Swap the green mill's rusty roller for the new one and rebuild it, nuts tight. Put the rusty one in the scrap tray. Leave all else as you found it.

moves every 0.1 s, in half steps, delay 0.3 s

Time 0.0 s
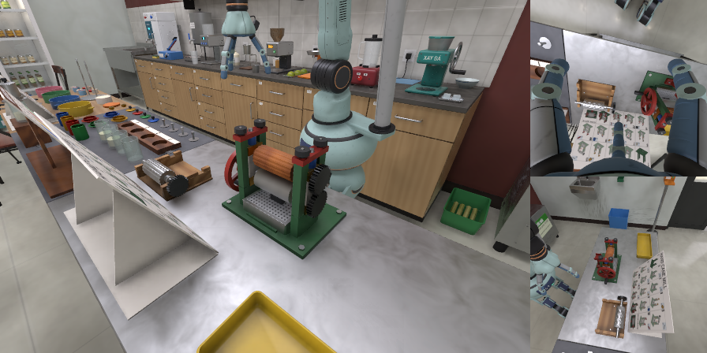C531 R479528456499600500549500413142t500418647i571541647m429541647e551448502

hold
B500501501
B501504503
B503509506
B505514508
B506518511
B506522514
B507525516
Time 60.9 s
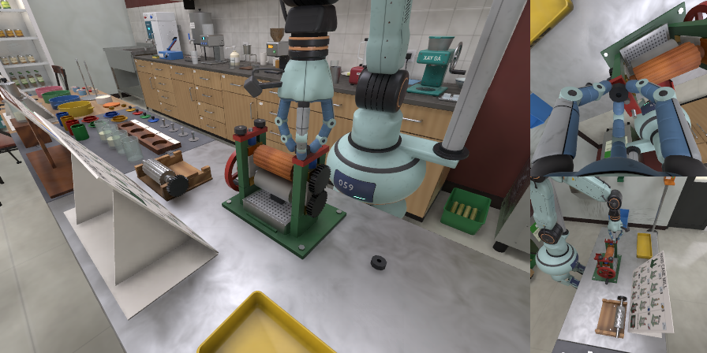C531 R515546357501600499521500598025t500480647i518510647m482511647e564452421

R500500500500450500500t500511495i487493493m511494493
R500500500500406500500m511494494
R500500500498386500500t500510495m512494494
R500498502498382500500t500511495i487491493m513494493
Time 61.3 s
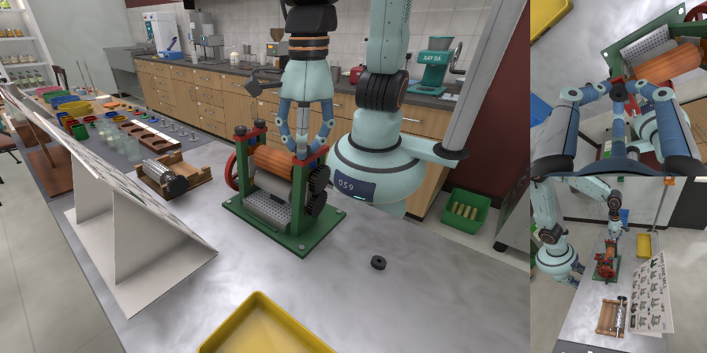C531 R515546357501600500513500599023t500481647i517510646m483509646e564452421

R500498502498382500500
R500498500500382500500
R500498500500382500500i487491493m513495494
R500498500498382500500
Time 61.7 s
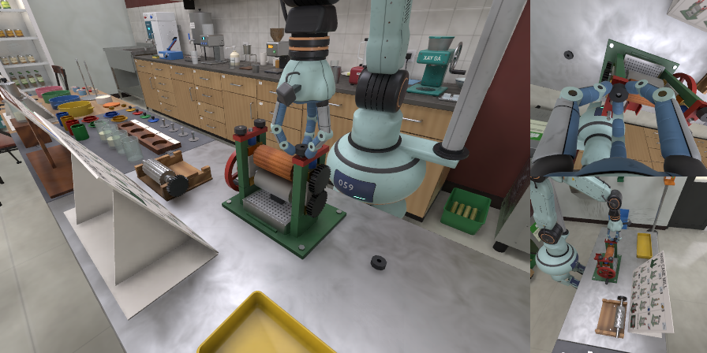C531 R515546357500600500434500575022t500481646i516510646m483509646e564452421

R500498500498382500500
R500498500500382500500
R500498500500380500500
R500498500498382500500
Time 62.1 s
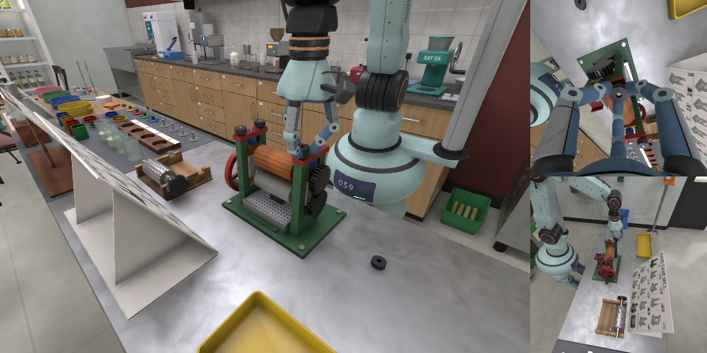C531 R515546357500600500400500496022t500481646i516510646m483509646e564452421

R500498500498382500500i488490493m514495494
R500498500500382500500
R500498500500382500500
R500498500500382500500
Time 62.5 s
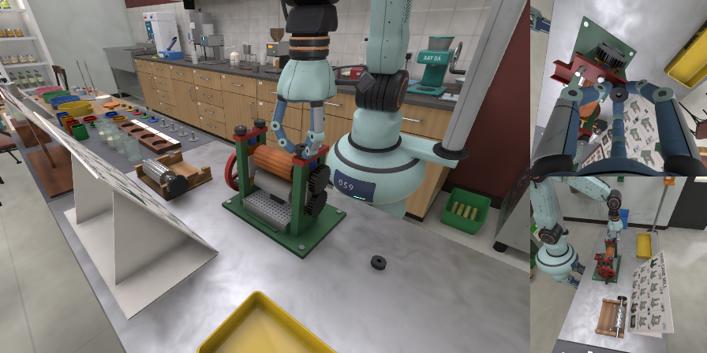C531 R515546357500600499441499419022t500481646i516510646m483509646e564452421

R500498500500382500500
R502498500500382500500
R502498500500382500500
R502498500500382500500
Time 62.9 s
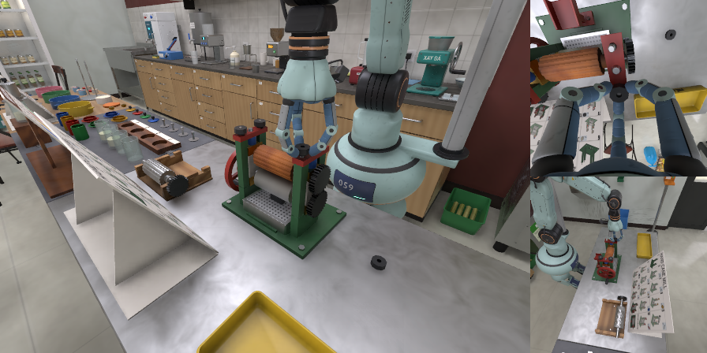C531 R515546357500600500527500404022t500481646i517509646m483510646e564452421

R502498500500380500500
R502498500498380500500
R500498500498380498500
R500498502500390500500
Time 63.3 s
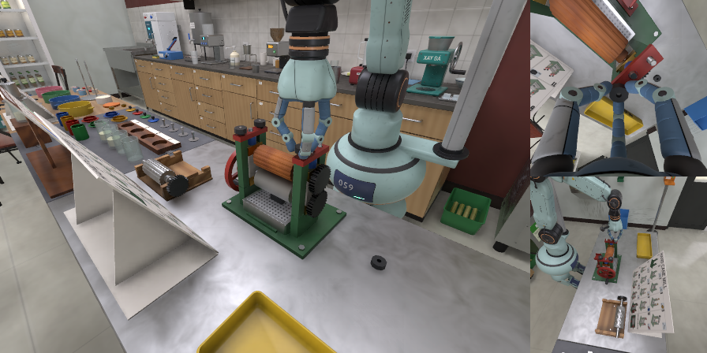C531 R515546357500600500592500460022t500481646i517509646m483510646e564452421

R500490502500432500500
R502478500500476500500
R500474500
R500478502
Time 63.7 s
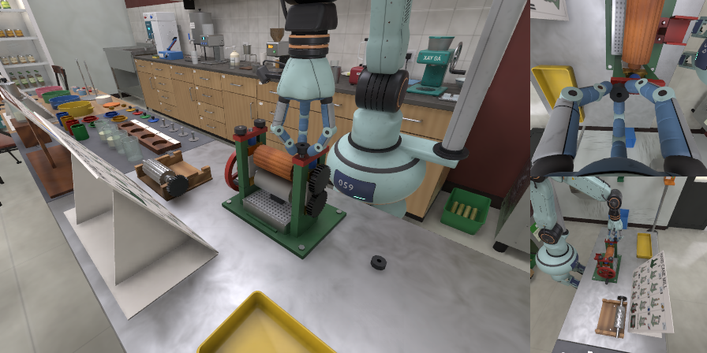C531 R515546357500600500591500541022t500481646i518509646m484510646e564452421

R500488500i486491493m511493495
R500496500
hold
R500500500
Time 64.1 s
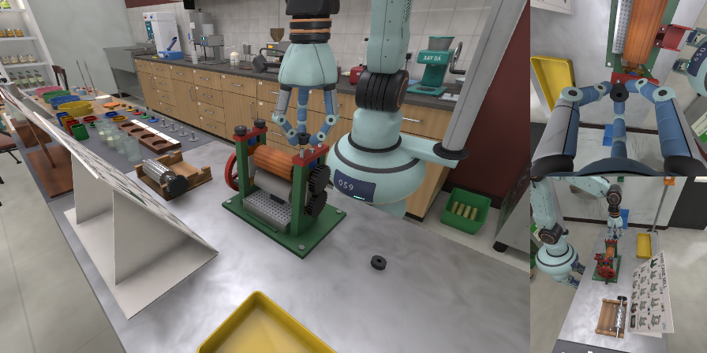C531 R515541357500600500589500545022t500481646i518509646m484510646e565452422

hold
Ri485492492m511493494
hold
hold
R509492489500514500500
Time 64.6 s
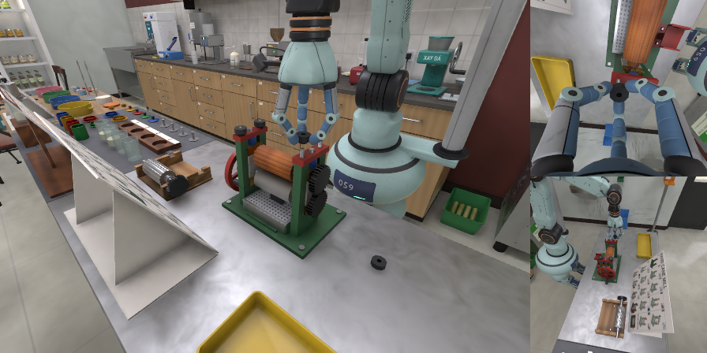C531 R515540357500600500589500545022t500481646i518509646m484510646e565452422

R521486474500530500500
R540490450500548500500
R559496428500560500500
R570500416500570500500
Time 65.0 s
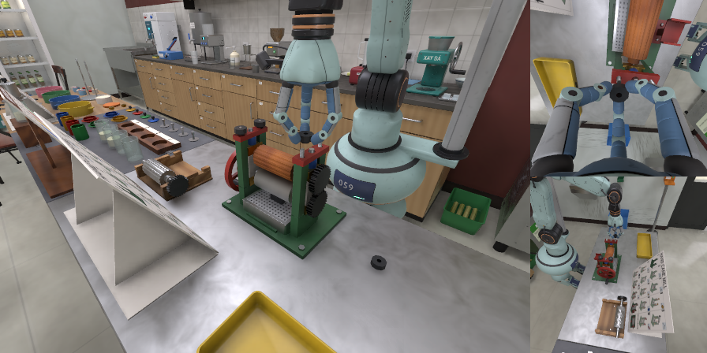C531 R516539356500600500592500538022t500481646i517509646m484509646e566452422

R575506412500576500500
R570522418500584500500
R561546427500592500500
R543576447498592500500
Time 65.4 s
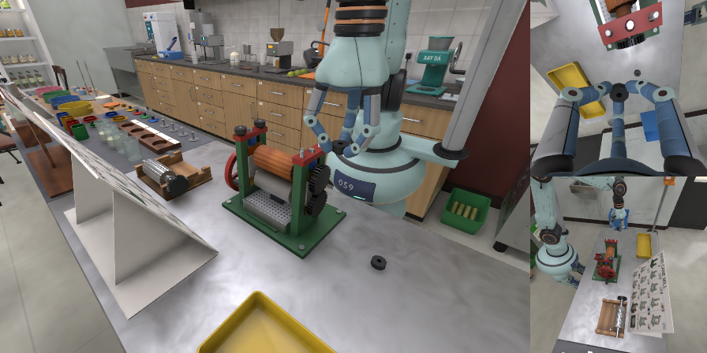C531 R529539340500600500600500492022t500481646i517509646m484509646e565453417

R526600469498590500500
R512612487498586498500
R502614498498578500500i486490493m513494494
R500616502500576500500
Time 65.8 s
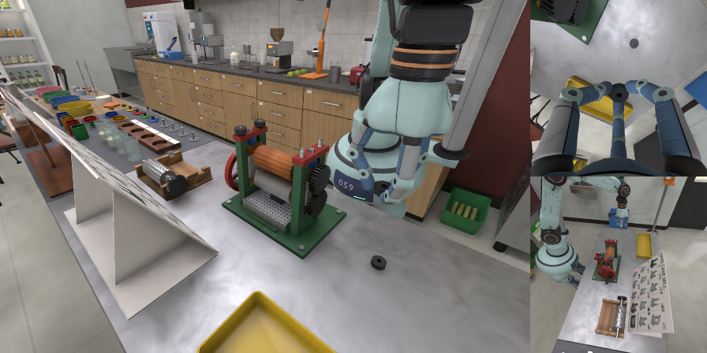C531 R541551326499600500573501431022t500481646i517509646m484509646e564458405

R500616502500574500500
R500610500498570500500
R500600502498564502500
R500576502500548502500
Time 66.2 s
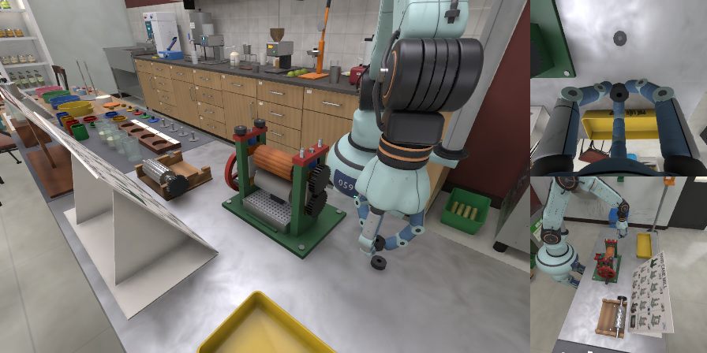C531 R542576325500600501521501402022t500481646i518509647m484510646e562464394

R500550500500530500500
R500534500498514500500
R500524502t501508497i489494495m509495496
R500512502t500503499i496498498m503498498
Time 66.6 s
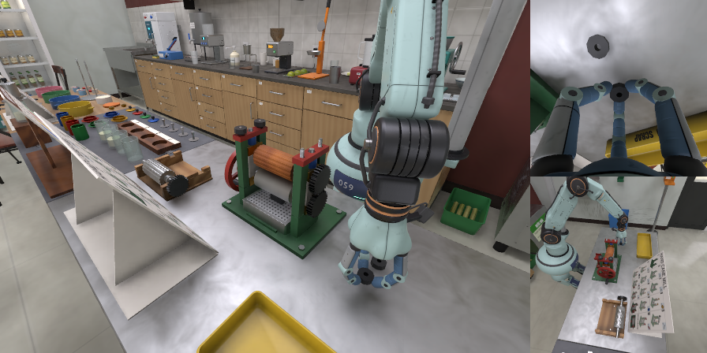C531 R542596325500600501480501402022t500481646i518509647m484510646e558472385

R500506500500500500500t500499500i501500500m499501500
Rt500497500i503501500m497502500
Rt500496500i504502500m496502500
hold
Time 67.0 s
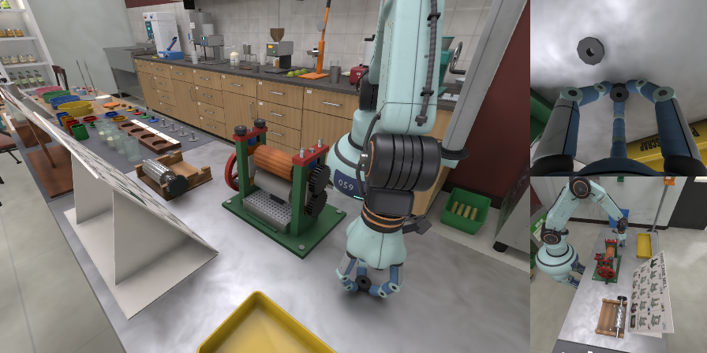C531 R542600325500600500476500403024t500481647i518509647m484510646e557474382

Rt500497500m498501500
R500498502i503502501
R500476500500502500500t500498500
R500450500500510500500t500497500i504503500m497502500
R500420500500536500500i502502500
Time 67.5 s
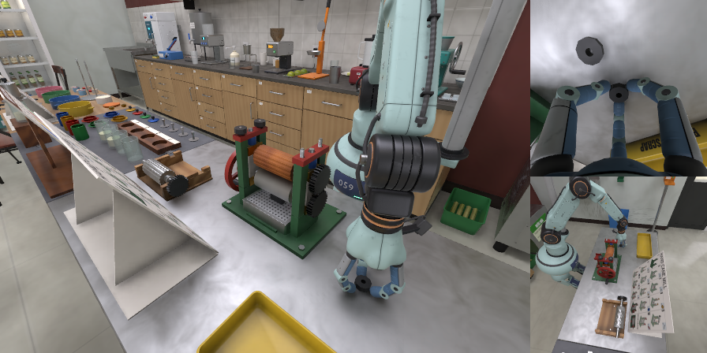C531 R542600325500600500476500403030t500477646i521510646m480512646e557475382

R500396500502566500500m497501501
R500384500502582500500t500499500i500501500
R500380500500586500500
R500374498500588500500
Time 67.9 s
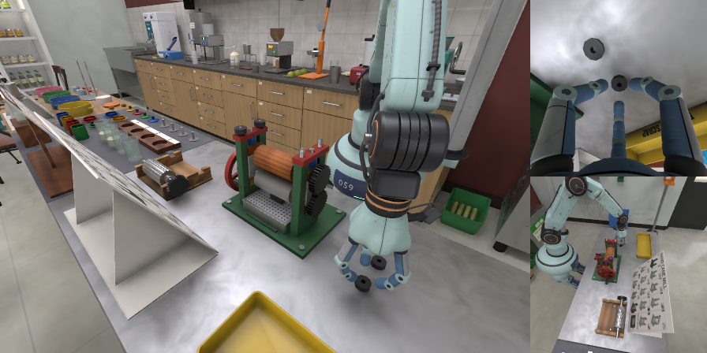C531 R542590325500600499464499407037t500474646i524513647m478514646e559470387

R500376500502590500500
R491382507502594500500
R480390520502598500500
R457422543502600500500
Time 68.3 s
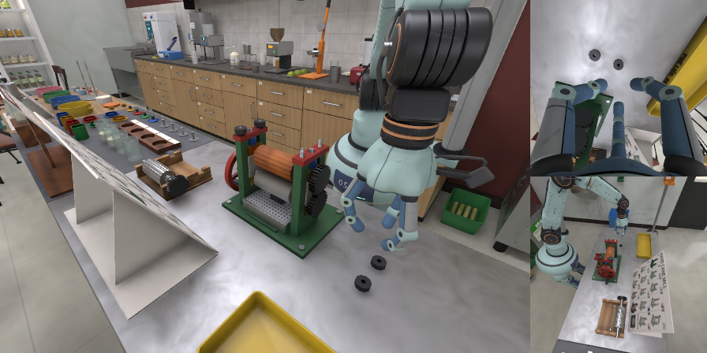C531 R542563325500600499415499447039t500473646i524514647m476514647e563461399

R436456567500600500500
R420480583500598500500
R415496587502590500500
R413502588502588500500
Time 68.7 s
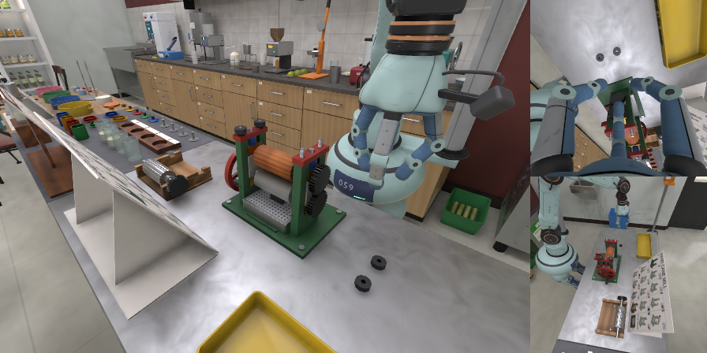C531 R537541330500600500401500517039t500473646i524514647m476514647e565456409

R413502588502588500500
R413500590502588500500
R412502592502590500500
R413502590502590502500
